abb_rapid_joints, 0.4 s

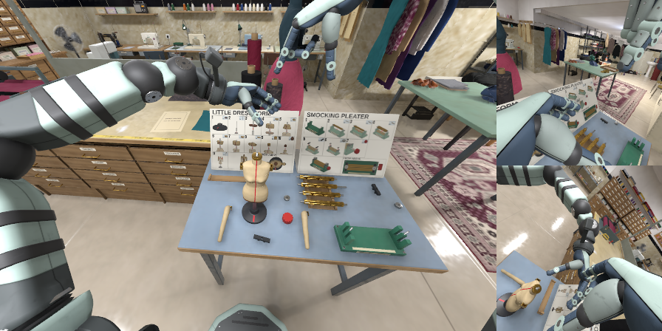R joints 155 12 42 51 6 -88 -50, 474 -68 533, 0 1 -100, 27 96 1, 58, tips 13 -8 104, 13 87 104, 5 37 62, -8 34 55. L joints 134 35 65 88 11 -38 5, 507 -13 433, -37 -77 -53, -90 44 -1, 81, tips 13 8 104, 18 -86 105, 3 -87 105, -11 -87 102. Torso joints 733. Base. Head 5 44. Camera 133 5 620, 71 6 -70, 8 -100 0
T_ROB_R: MoveAbsJ [154.6,12.1,42.4,51.4,6.1,-87.8,-50.4], vmax, fine, tool0;
T_ROB_R: g_MoveTo 57.8;
T_ROB_R: Set_thumb [12.8,-8.4,103.9];
T_ROB_R: Set_index [12.6,87.3,104.4];
T_ROB_R: Set_middle [5.2,36.7,62.4];
T_ROB_R: Set_ring [-8.4,33.6,55.0];
T_ROB_L: MoveAbsJ [134.1,34.9,65.4,87.9,11.4,-38.4,4.9], vmax, fine, tool0;
T_ROB_L: g_MoveTo 80.6;
T_ROB_L: Set_thumb [12.8,8.1,103.8];
T_ROB_L: Set_index [17.6,-86.2,105.2];
T_ROB_L: Set_middle [2.9,-86.8,105.3];
T_ROB_L: Set_ring [-11.0,-87.3,102.2];
Set_torso [733.5];
Set_base [0.0,0.0,0.0];
Set_head [4.6,44.3];

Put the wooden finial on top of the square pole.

T_ROB_R: Set_thumb [12.9,-8.5,104.2];
T_ROB_R: Set_index [12.5,87.2,104.7];
T_ROB_R: Set_middle [5.5,36.2,62.7];
T_ROB_R: Set_ring [-8.4,33.4,54.4];
T_ROB_L: MoveAbsJ [134.0,34.8,65.4,87.9,11.4,-38.4,4.9], vmax, fine, tool0;
T_ROB_L: Set_thumb [12.8,8.4,104.5];
T_ROB_L: Set_index [17.6,-86.3,105.1];
T_ROB_L: Set_middle [2.9,-86.9,105.3];
T_ROB_L: Set_ring [-11.0,-87.5,102.2];
